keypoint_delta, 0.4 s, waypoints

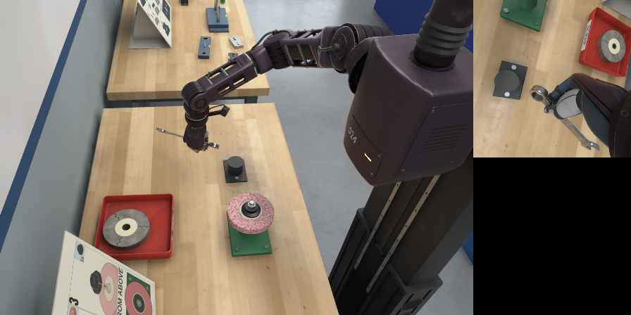R -55 830 887, 22 78 59, -29 63 -72, 0, tips 11 33 104, 18 45 105, 2 46 106, -12 46 103, -23 40 92. Base. Camera 940, 4 71 71, 100 -5 0

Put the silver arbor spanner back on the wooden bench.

R476518523545499475537499480t504530484i499485493m502489495r501494497l500500500 B500500500
